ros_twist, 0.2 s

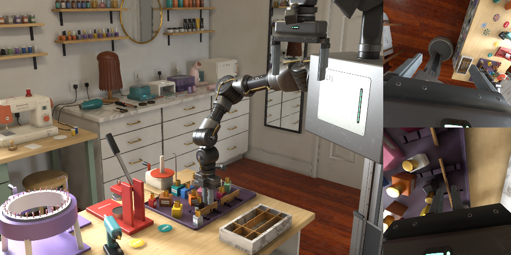R 353 -519 68, -1 0 -100, -46 89 1, 18. L 400 149 724, 0 0 -100, 45 -89 0, 110. Base. Camera 981 989 881, -33 -90 -28, -94 35 -1

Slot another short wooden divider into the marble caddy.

right_twist: {linear: {x: -0.001, y: 0.000, z: -0.107}, angular: {x: 0.00, y: 0.00, z: 0.00}}
right_gripper: {position: 0.018}
left_twist: {linear: {x: 0.000, y: 0.000, z: 0.000}, angular: {x: 0.00, y: 0.00, z: 0.00}}
left_gripper: {position: 0.110}
cmd_vel: {linear: {x: 0.000, y: 0.000}, angular: {z: 0.00}}
